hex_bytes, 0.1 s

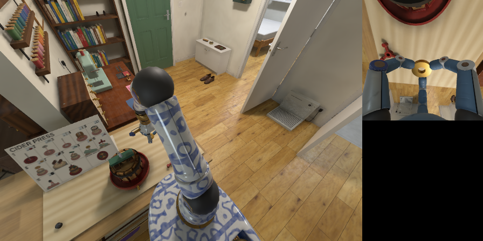R -183 679 461, 0 100 2, -22 -2 98, 33, tips 0 -26 132, 20 12 132, -21 12 132. Base. Camera 856, 0 75 66, 100 0 0

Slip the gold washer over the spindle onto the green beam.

90276374580280271FDE7800800800800800800800800800800800800
